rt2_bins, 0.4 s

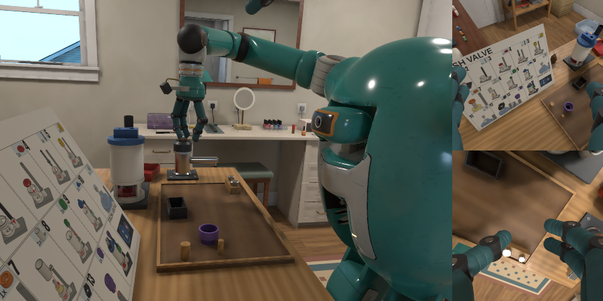R 433 -228 180, 1 -1 -100, 53 -85 1, 35, tips 0 -26 146, 12 26 147, -12 25 147. L 425 231 426, 70 -45 -56, -57 -82 -4, 126, tips 0 75 145, 12 -74 147, -12 -74 147. Base. Camera 495 589 333, -19 -95 -23, -98 18 5

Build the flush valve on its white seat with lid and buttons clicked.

0 64 122 102 128 128 180 185 128 128 128 128 128 128 128 128 128 128 128 128 128 128 128 0 128 128 128 128 128 128 128 128 128 128 128 128
